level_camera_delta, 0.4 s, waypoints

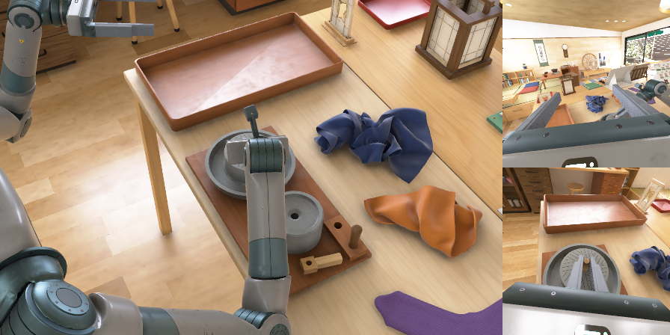R 1 1005 971, -10 64 76, 99 0 13, 15. L -218 739 1106, 99 7 7, 8 -6 -100, 128. Camera 1115, 0 75 66, 100 0 0

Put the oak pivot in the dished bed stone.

R500509500500500500486 L500500500500500500500
